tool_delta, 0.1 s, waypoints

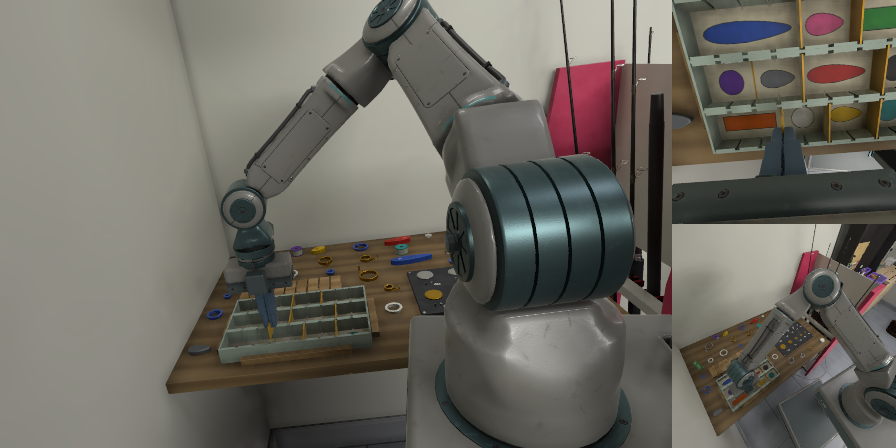R -174 423 669, 1 100 0, 100 -1 1, 1. Base. Camera 485, -4 35 93, 99 12 0

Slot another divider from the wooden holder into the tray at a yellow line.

R500499501500500501499 B500500500
